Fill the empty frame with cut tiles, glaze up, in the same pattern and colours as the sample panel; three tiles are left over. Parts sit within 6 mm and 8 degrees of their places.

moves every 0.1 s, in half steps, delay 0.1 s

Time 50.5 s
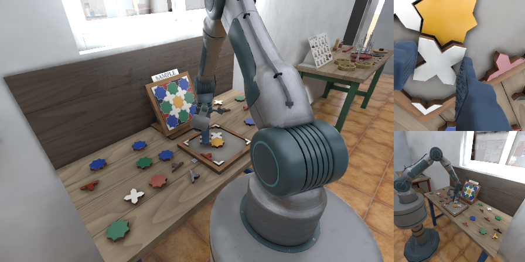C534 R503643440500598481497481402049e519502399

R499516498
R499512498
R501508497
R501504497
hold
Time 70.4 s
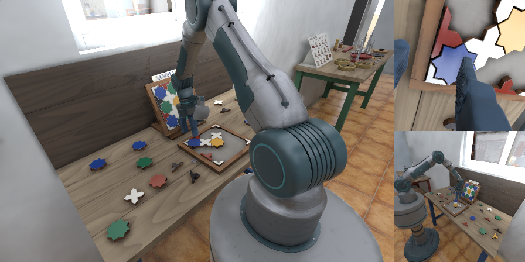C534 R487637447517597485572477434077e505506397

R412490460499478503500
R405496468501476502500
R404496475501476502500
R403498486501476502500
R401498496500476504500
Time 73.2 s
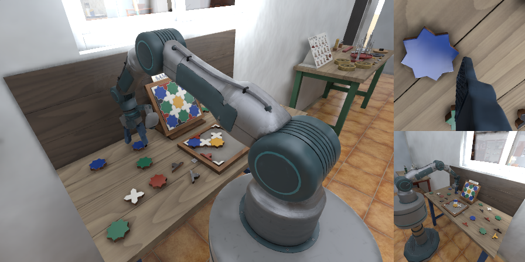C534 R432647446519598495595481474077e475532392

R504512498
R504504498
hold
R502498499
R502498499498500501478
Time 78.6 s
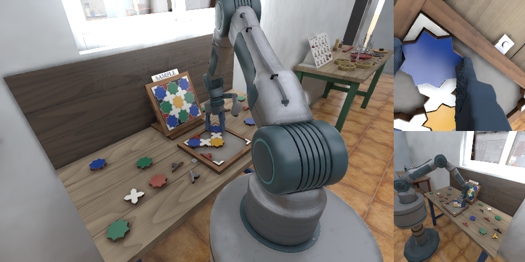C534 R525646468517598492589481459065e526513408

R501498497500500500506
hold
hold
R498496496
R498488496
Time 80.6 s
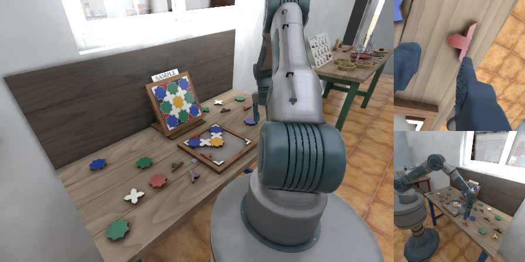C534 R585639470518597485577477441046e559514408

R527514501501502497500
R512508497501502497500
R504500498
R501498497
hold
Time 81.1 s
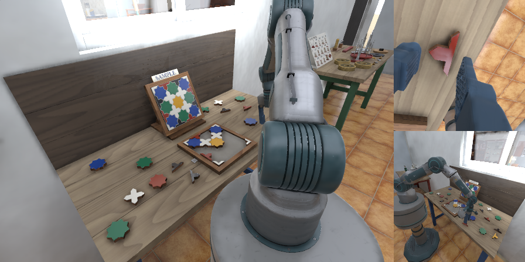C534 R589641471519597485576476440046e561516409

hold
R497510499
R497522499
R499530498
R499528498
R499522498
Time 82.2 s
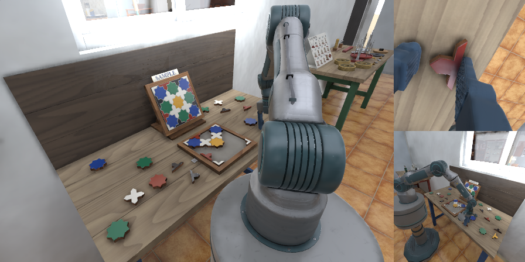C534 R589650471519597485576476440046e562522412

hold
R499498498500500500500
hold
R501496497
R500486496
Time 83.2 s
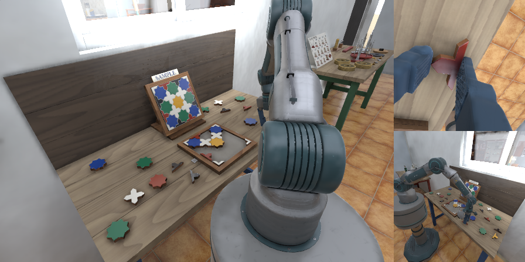C534 R586641469519597485576476439033e559513408

R427468439500506500500
R416482431498506501500
R415492428498508501500
R415496428498508501500
R414498426498508501500
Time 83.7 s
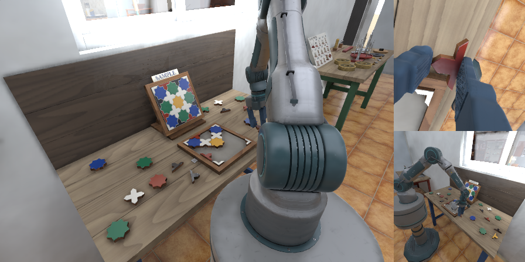C534 R566636452518597484572476435033e548500400

R415500428498508501500
R422504433498508501500
R432508441499506503500
R447514454499504503500
R462516467500504500500
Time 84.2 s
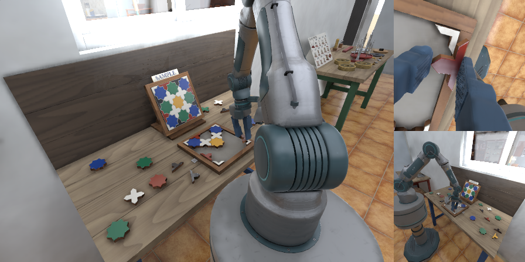C534 R546638435517597483568476431033e538494396

R477514480
R488510488
R495504494
hold
hold
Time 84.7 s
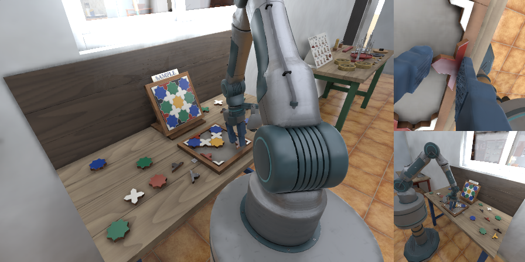C534 R542641432517597482567475430033e535495396

R499502498
R501508497501502502500
R501514497
R501518497
R499516498
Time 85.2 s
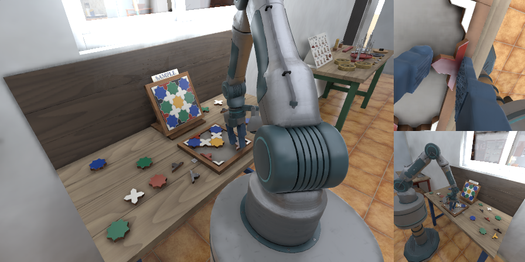C534 R542644432516597482566476429033e536497398

R499512498
R499508498
R501506497
hold
R498498496500500500510
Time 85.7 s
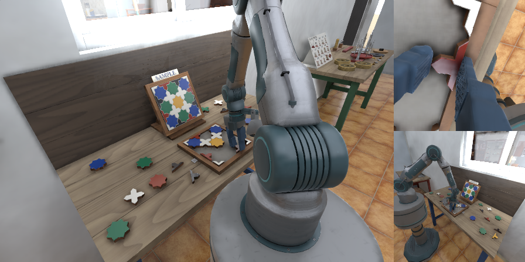C534 R543647432516597482566476429033e536499400

R498498496499500498506
hold
hold
R499496498
R499488498
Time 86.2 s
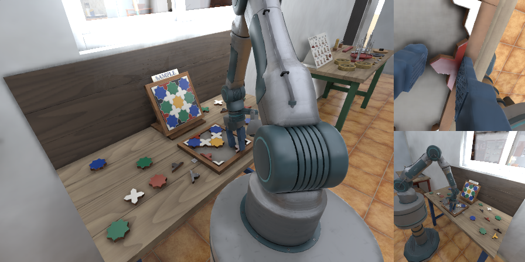C534 R542647432517597482566475429039e535499400

R496476497
R486464493
R470458488500498500507
R447462481500496500500
R425470473500496500500
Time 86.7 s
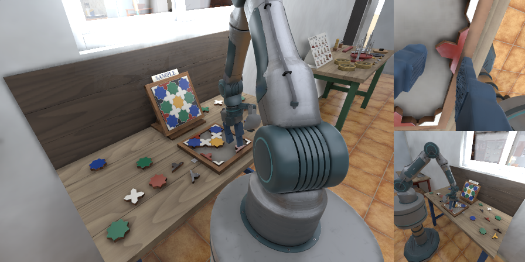C534 R536639430517597483567476430046e532493394

R408480469500494500500
R400488468501494502500
R397496465501494502500
R397498465499494503500
R397498465498494501500
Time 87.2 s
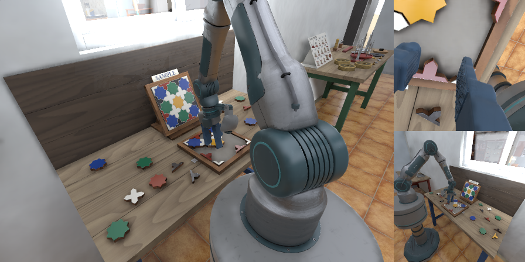C534 R511636421518597484571476434046e516491387

R398498467498494501500
R398500467499494503500
R400502466499494503500
R408508469501494502500
R418512472501496502500
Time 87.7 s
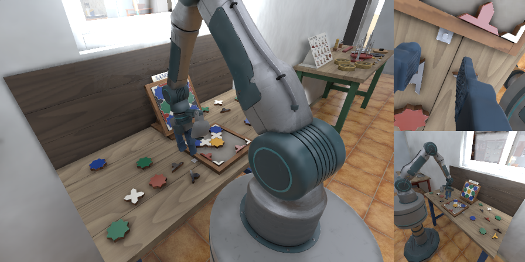C534 R484637413519597485575476438046e501493382

R437516479499498503500
R456516486499498503500
R476514491
R489508496
R498504496
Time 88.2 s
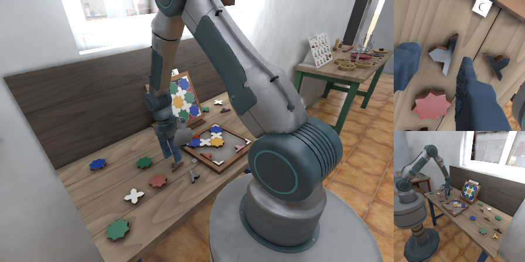C534 R473641409519597485576476439046e493497381

hold
R502498499
hold
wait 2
R504498500
R506498499
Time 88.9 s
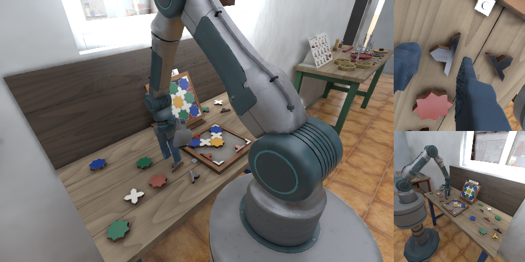C534 R473641409519597485576476439046e493497381

hold
hold
hold
R499510498
R499524498500502500500
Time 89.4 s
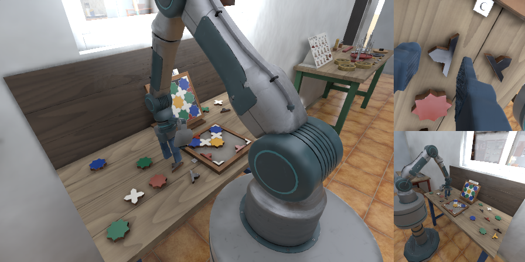C534 R474642409519597485576476439046e493498381

R499532498
R502530499
R502522499
R502514499
hold
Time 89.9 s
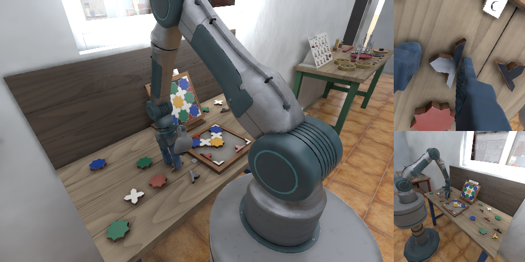C534 R473649409519597485575476439046e490503384

R502500499
R502498499500500500477
hold
hold
hold
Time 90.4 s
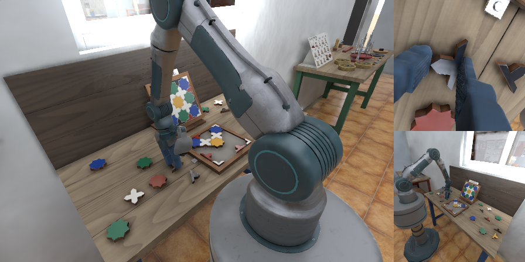C534 R473650409519597485575476439033e490503385

hold
R502488499
R504476498
R511462499
R521452501
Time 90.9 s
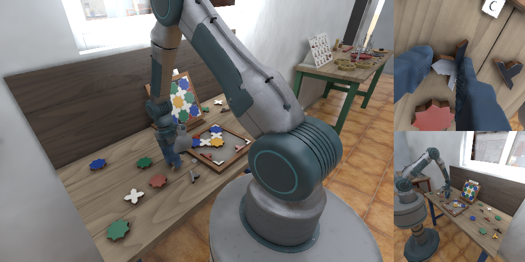C534 R474646409519597485575476439033e492500383

R543450506500502500500
R567454510500504500500
R588468513500506500500
R598480515499508498500
R603490516499508498500
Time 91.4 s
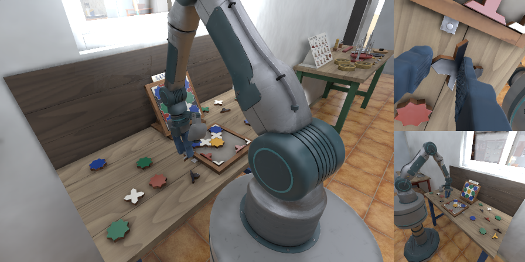C534 R492636412517597484573476436033e505491382

R603496517499506498500
R605500516501506497500
R603502516501506497500
R595506513502506499500
R581510512502504499500
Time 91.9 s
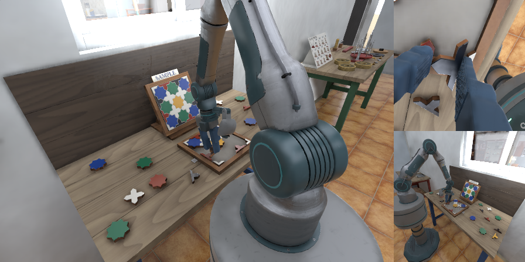C534 R518637417516597483569476431033e521489387

R562514510
R544516508499502498500
R526514503
R513510500
R505504497502500499500
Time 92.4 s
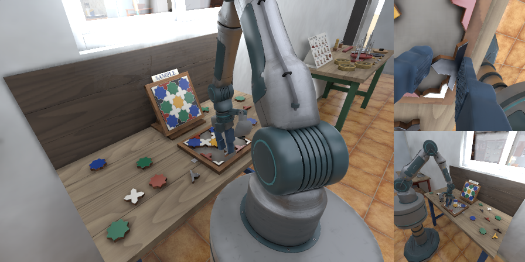C534 R529641419516597482567476430033e527492391

R501500497
hold
hold
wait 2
R496498497
hold
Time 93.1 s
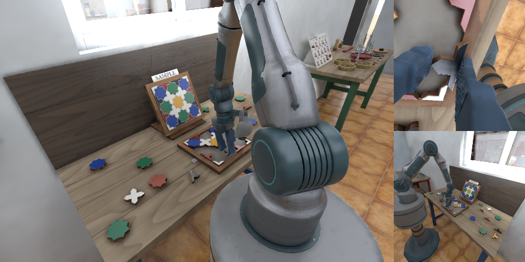C534 R529641419516597483567476430033e527492392

hold
hold
R501502497500502500500
R503508496500504500500
R503514496500504500500
R501516497
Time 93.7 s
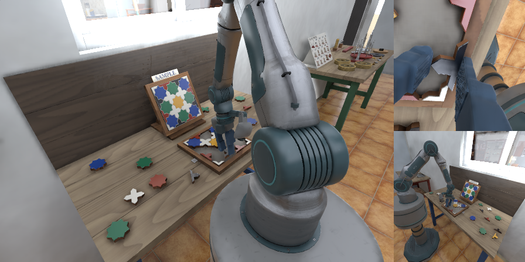C534 R529642419516597482566476429033e527493393

R499516498
R499514498
R501510497
R501504497
R501500497
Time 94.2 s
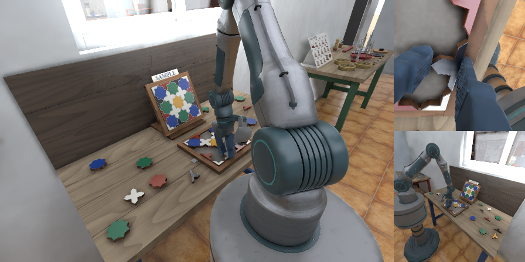C534 R529647419516597482566476429033e526496395

R501498497500500500510
R501498497500500500507
hold
hold
R499496498
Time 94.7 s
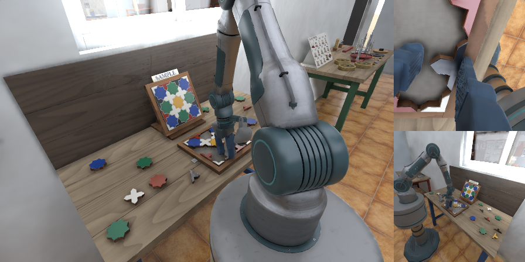C534 R529647419516597482566476429040e526496395

R499488498
R496476497
R485464496502502499500
R467456496502504499537
R438462492500508500500
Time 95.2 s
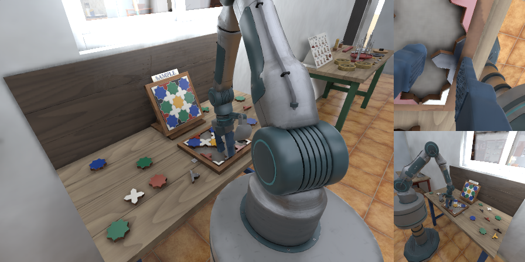C534 R527641418516597482565476428040e525491391

R415472489501510502500
R397484489501512502500
R388490489501514502500
R386496488501514502500
R385498486501514502500
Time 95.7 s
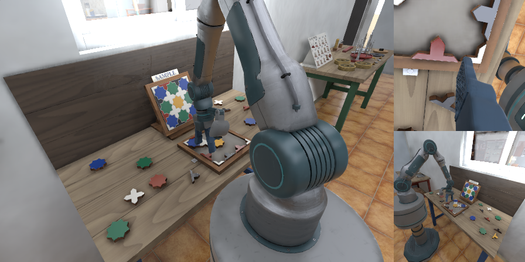C534 R503636416514597482557477421077e511491385

R385500486502514504500
R384500489502516504500
R384498489502516504500
R384498489502514504500
R386500488502514504500
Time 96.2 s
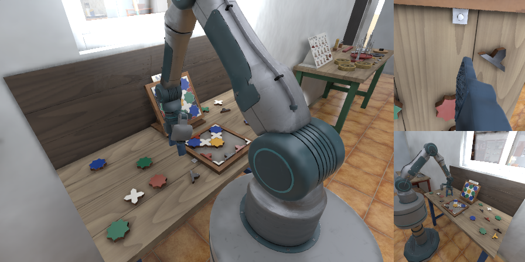C534 R472636413511598482547479414077e496495381

R388502489502514504500
R396506490501514502500
R409510490501512502500
R430516493502508504500
R451518495502506504500
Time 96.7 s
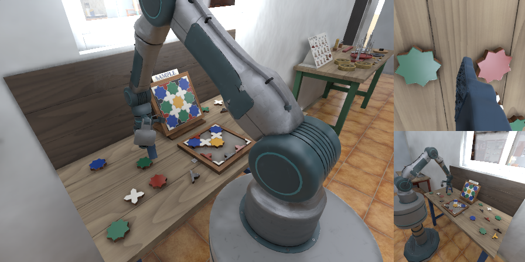C534 R445638410509598482537480409077e483503378

R472514498
R488510497
R497504499501502502500
R502500499
hold
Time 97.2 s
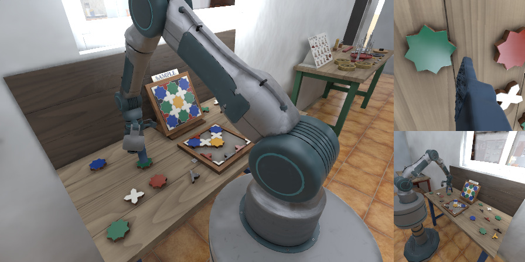C534 R439641409507598482534481408077e481506378

hold
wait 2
R504496500
hold
R504496500
hold
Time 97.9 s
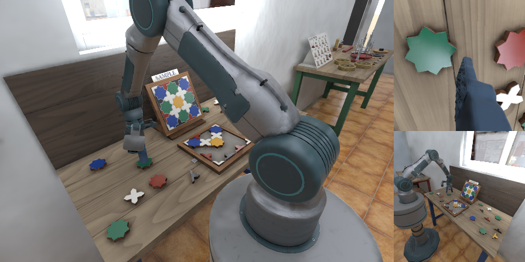C534 R440641409507598482534481408077e481506379

hold
R502510499498498501500
R502524499
R502532499500498500500
R502530499
R501522497
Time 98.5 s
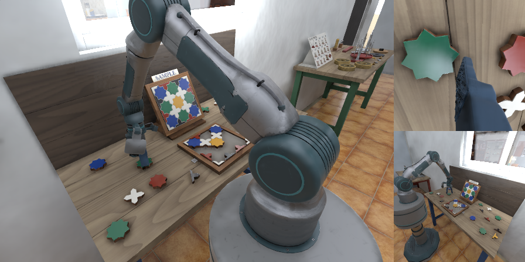C534 R439647410507598482536480409077e479510381

R504512498
R502504499
hold
hold
R504498498501500502478
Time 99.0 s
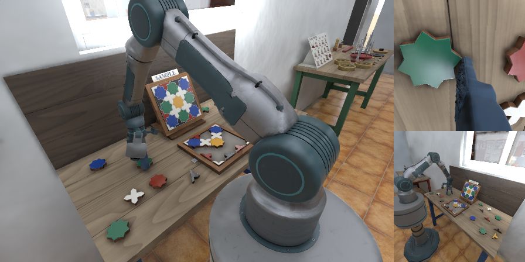C534 R439650409507598482536481409077e478511381

hold
hold
hold
R502496499
R502488499
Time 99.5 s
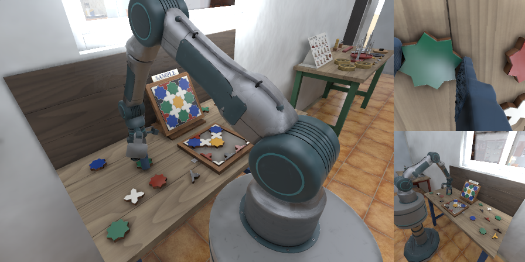C534 R440650409507598482536481409064e479511381

R503476501
R508460503
R520450508
R539448521
R558454534
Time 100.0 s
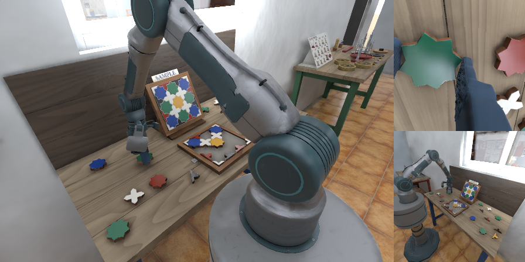C534 R443640412506598483536481409064e484504380

R577468545
R587480552499500498500
R592490554
R592494554
R591496552
